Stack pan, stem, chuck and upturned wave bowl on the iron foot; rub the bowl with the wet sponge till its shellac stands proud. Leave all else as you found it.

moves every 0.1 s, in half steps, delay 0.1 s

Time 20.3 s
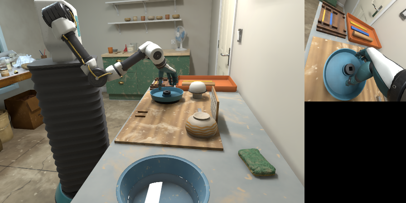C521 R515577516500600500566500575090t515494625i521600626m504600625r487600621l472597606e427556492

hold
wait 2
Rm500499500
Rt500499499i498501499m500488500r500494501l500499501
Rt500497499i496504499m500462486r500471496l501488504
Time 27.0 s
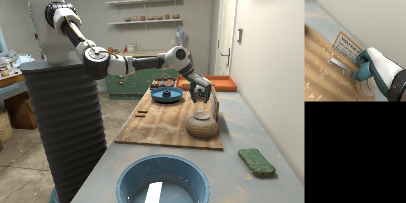C521 R549578450500600500599500490017t515525624i515570626m506543574r490540566l479539559e445529434

R507556505500506500500
R505556506
R503546503
R500538503
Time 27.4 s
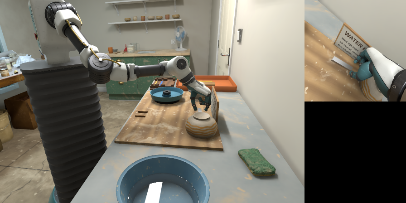C521 R550588451500600500599500486017t515525624i515570626m506543574r490540566l479539559e445536442

R498522501
R496514501500502500500
hold
R498498501
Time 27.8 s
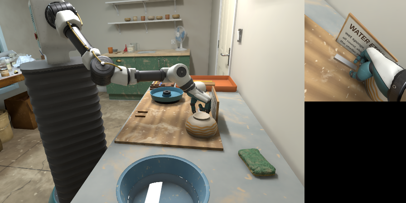C521 R550595451500600500599500486017t515525624i515570626m506543574r490540566l479539559e446539447

hold
hold
Rt500505500i500493499
hold
Ri500494500
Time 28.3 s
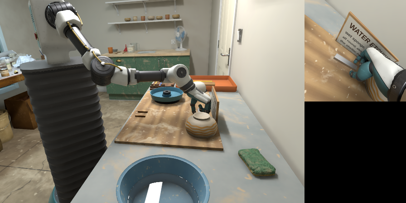C521 R551595451500600500599500486013t515527624i515566626m506543574r490540566l479539559e446539447

Rt500504500i500495500
Rt500504500i500495500
Rt500504500i501494500
Rt500504500i500498500
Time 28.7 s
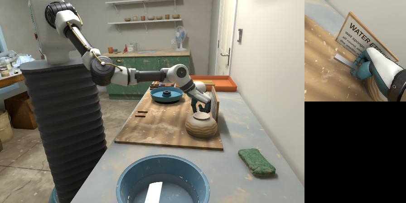C521 R551595451500600500599500486005t515532624i515561626m506543574r490540566l479539559e446539447

Rt500504499i501496499r500500499
Rt500507497i501493497m500500497r500500497l500500498
hold
Rt500509498i501491498m500500497r500500497l501500497
